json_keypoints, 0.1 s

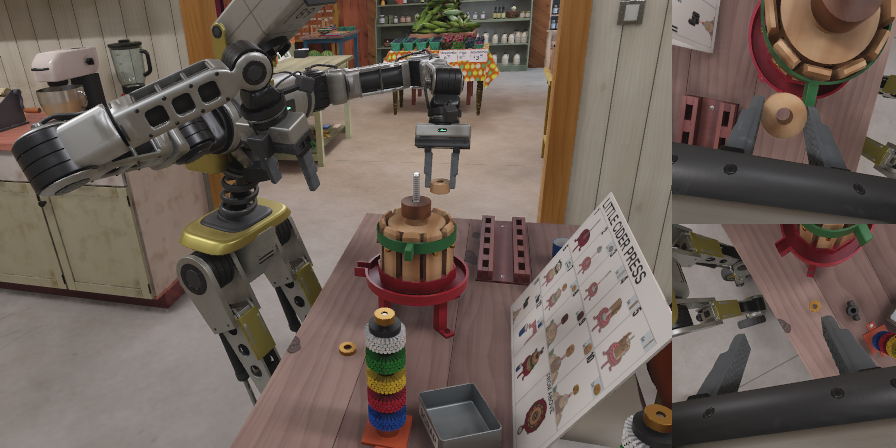R 299 -224 1107, 3 37 -93, 100 -7 0, 72. L 438 101 1008, 9 -36 -93, -97 -24 0, 40. Base. Camera 802 -896 1394, -49 77 -41, 86 51 -6
{"right": {"points": [296.1, -267.8, 1218.8, 253.2, -220.6, 1107.2, 345.1, -227.0, 1107.2]}, "left": {"points": [427.0, 145.1, 1119.0, 409.0, 94.2, 1007.8, 466.7, 108.5, 1007.8]}, "base": [0.0, 0.0, 0.000]}

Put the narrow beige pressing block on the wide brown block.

{"right": {"points": [296.0, -267.8, 1219.0, 253.1, -220.5, 1107.4, 345.0, -227.0, 1107.4]}, "left": {"points": [427.9, 106.3, 1162.2, 412.7, 56.1, 1051.0, 464.7, 68.9, 1051.0]}, "base": [-0.1, 0.0, 0.000]}
